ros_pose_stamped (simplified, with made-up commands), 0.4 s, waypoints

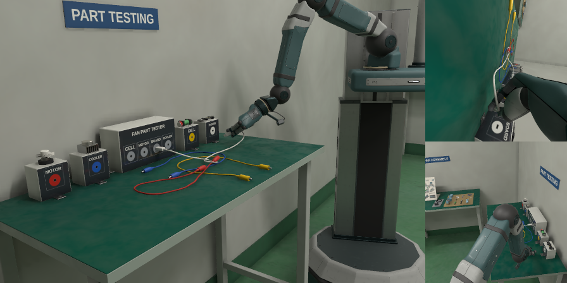R 338 -541 834, -20 -74 -64, 97 -25 -1, 0, tips -5 47 118, 19 39 119, 7 45 62. Base. Camera 1696 -251 1148, -94 -25 -24, -25 97 -3
pose: {position: {x: 0.3383, y: -0.5409, z: 0.8338}, orientation: {x: 0.715, y: 0.554, z: -0.340, w: 0.257}}
gripper: {position: 0.0000}
thumb: {thumb_x: -0.0054, thumb_y: 0.0474, thumb_z: 0.1176}
index: {index_x: 0.0193, index_y: 0.0386, index_z: 0.1186}
middle: {middle_x: 0.0068, middle_y: 0.0453, middle_z: 0.0617}
base: {forward: 0.0000, left: 0.0000, turn_left: 0.000}

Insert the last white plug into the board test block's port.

pose: {position: {x: 0.3409, y: -0.5275, z: 0.8147}, orientation: {x: 0.720, y: 0.559, z: -0.328, w: 0.245}}
thumb: {thumb_x: 0.0160, thumb_y: 0.0521, thumb_z: 0.1192}
index: {index_x: 0.0185, index_y: 0.0435, index_z: 0.1213}
middle: {middle_x: 0.0068, middle_y: 0.0452, middle_z: 0.0615}
